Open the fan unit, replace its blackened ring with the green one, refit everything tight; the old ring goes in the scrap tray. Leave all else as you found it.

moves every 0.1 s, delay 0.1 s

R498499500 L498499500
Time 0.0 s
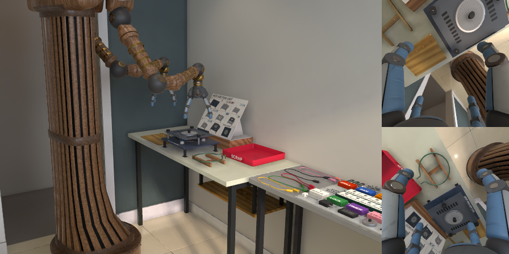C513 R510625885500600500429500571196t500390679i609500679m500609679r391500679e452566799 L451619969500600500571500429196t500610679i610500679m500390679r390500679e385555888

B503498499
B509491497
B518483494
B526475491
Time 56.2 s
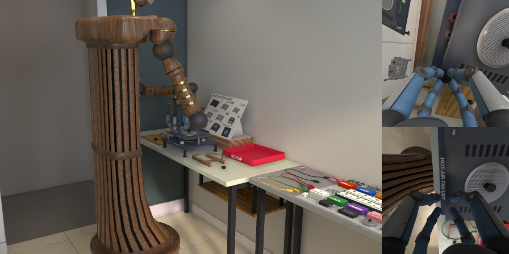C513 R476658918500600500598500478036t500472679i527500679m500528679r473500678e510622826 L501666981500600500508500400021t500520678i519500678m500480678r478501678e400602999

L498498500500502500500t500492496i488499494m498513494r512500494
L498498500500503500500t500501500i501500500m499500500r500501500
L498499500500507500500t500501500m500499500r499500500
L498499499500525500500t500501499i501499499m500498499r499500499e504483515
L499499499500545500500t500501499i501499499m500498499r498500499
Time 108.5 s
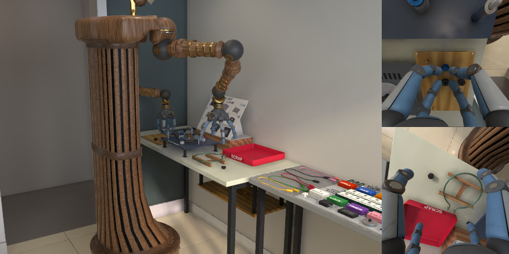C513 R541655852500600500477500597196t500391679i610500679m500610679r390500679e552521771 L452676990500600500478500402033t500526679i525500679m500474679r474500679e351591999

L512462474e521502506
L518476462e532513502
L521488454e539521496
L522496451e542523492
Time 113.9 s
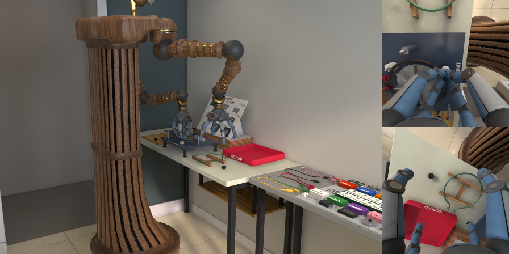C513 R541654852500600500477500597196t500391679i610500679m500610679r390500679e552521771 L484669920500600500478500402009t500513678i514500679m500485679r484500679e409614990

L499491500t500483489i472500480m500528480r528500481e507494507
L499489500e509493508
L498492500e506495505
hold
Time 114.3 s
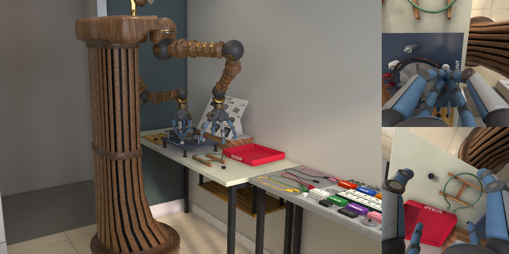C513 R541655852500600500477500597196t500391679i610500679m500610679r390500679e552521771 L484666920500600500478500402009t500513678i514500679m500485679r484500679e411612992

hold
hold
L498490502e508492509
L495481506e511483519
L485482519t500482488i470500479m501530479r530499479e493482525
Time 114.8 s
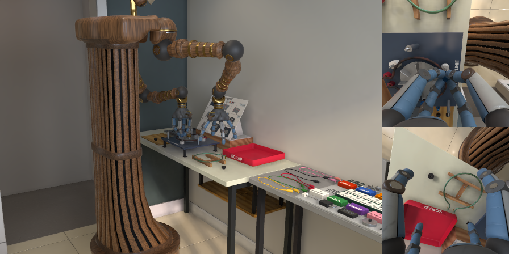C513 R541655852500600500477500597196t500391679i610500679m500610679r390500679e552521771 L484664920500600500478500402009t500513678i514500679m500485679r484500679e413610994

L475489532e472484528
L468494540t500479486i466500475m501534475r533499475e459484529
L466498542t500477484i463500471m500537471r537499472e454481529
L467499543t500476483i462500470m500538470r538499470e453478527
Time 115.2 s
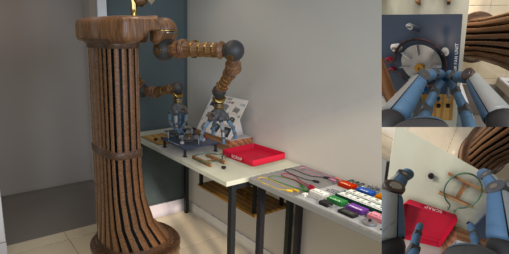C513 R541655852500600500477500597196t500391679i610500679m500610679r390500679e552521771 L475658933501600500478500402009t500513678i514500679m500485679r484500679e402602999

L468500543t500478485i464500473m500536473r536499473e452476524
L468500542t500481488i468500477m501532477r532499477e451474521
L468499542t500483490i471500480m501529480r529499481e451472518
L467500543t500484490r528499481e450470515
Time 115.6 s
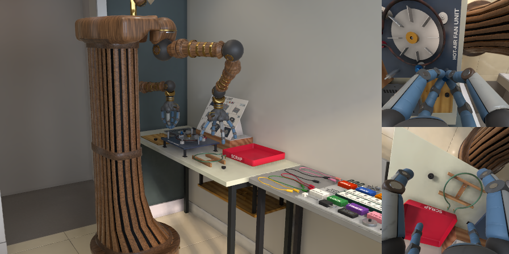C513 R541655852500600500477500597196t500391679i610500679m500610679r390500679e552521771 L461658952501600500478500402009t500513678i514500679m500485679r484500679e380591999

L467501543e450470511
L468504542e452471506
L469510540e455477499
L475525532e463494490
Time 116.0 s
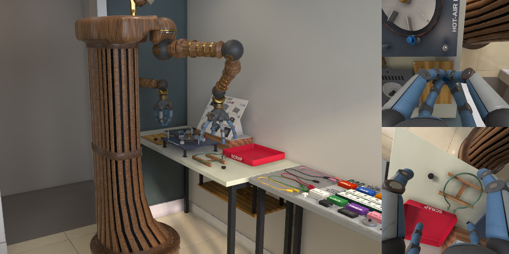C513 R541654852500600500477500597196t500391679i610500679m500610679r390500679e552521771 L447659971500600500478500402010t500514678i514500679m500485679r484500679e357578999

L483539522
L491547510t500482488i470500479m500530479r530499479
L497549503t500479486i466500475m500534475r533499475
L499542500t500477484i463500472m500537472r537499472
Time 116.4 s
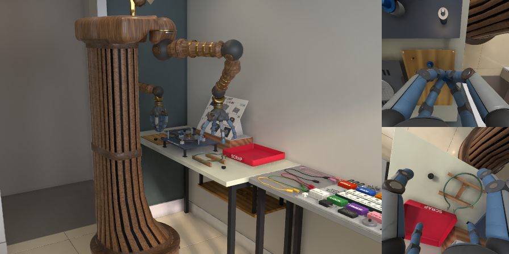C513 R541654852500600500477500597196t500391679i610500679m500610679r390500679e552521771 L440672982500600500478500402010t500514678i514500679m500485679r484500679e346578999

L499532499t500476484i462500470m500538470r538499471
L499522499
L499514499r538499470
L499506500t500479486i464500473m500536473r536499473
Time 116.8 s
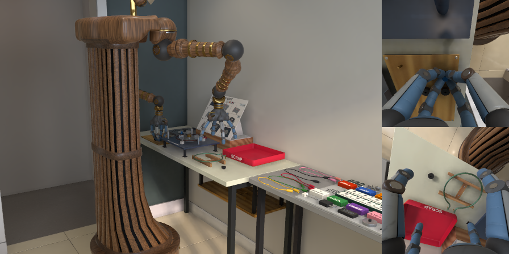C513 R541655852500600500477500597196t500391679i610500679m500610679r390500679e552521771 L440691982500600500478500402009t500513678i514500679m500485679r484500679e347585999

Lt500484490i471500480m500529480r529499480
Lt500483489m500528481r528500481
Lt500480487i468500477m500531478r531500478
Lt500484490i474500482m500526483r526500483
